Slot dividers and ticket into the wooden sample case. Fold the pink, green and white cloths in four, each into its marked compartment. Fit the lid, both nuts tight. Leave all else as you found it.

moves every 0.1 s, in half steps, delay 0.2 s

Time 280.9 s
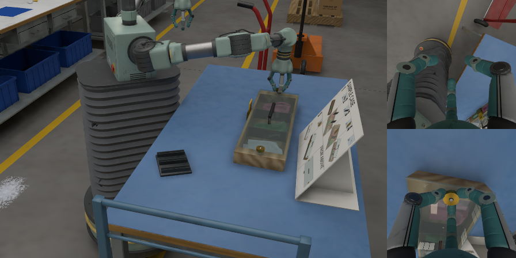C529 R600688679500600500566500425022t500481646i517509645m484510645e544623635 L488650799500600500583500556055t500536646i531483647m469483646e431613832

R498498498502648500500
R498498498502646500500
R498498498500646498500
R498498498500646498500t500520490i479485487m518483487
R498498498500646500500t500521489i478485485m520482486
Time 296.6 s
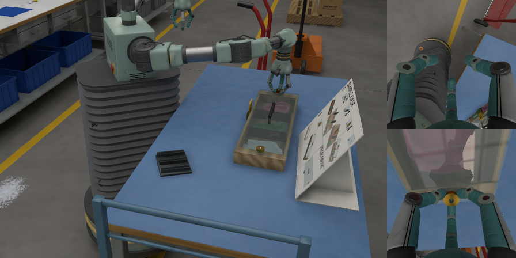C529 R600689679500600500460500592022t500481645i516509645m483510645e545629634 L488650799500600500583500556055t500536646i531483647m469483646e431613832

R502496500500648500500
R502496500502648498500
R502496498502648498500t500511495i485493492m513491493
R502496498500646498500t500501500i499500500m500500501
R502496498500622500500t500499500i501501500m499501500
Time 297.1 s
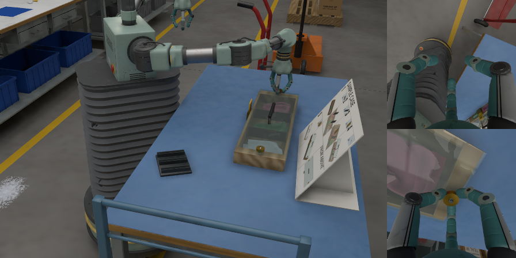C529 R600689680500600500551500586022t500481645i516508645m483510645e545631634 L488650799500600500583500556055t500536646i531483647m469483646e431613832

R500498498500578500500t500498500i502502500m498501500
R499498496t500497499i502503499m497502499
Ri502503500m496502500
Rt500498499i502502500m498501500
Rt500499500i501501500
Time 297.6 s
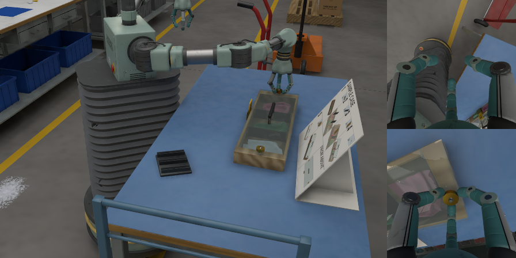C529 R600689679500600500593500538030t500477646i519510646m480512645e546633634 L488650799500600500583500556055t500536646i531483647m469483646e431613832

R496498499500492500500t500498501i503502501m499500501
R496498499500452500500t500498501m498501501
R496498499500408500500t500498501
R498496498500376500500
R498498498500366500500i501501500
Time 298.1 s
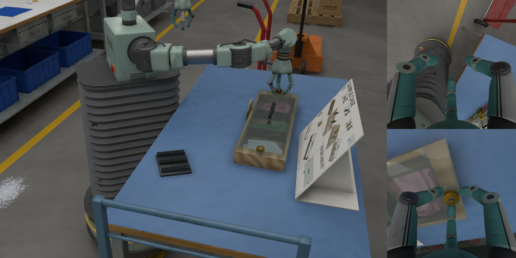C529 R600689679500600500587500549036t500474646i522513646m478513646e546633634 L488650799500600500583500556055t500536646i531483647m469483646e431613832

R498498498500366500500t500499500
R497498497500366500500
R497498497500364500500
R497498495498364500500i501493499
R494498493498364500500i503489500
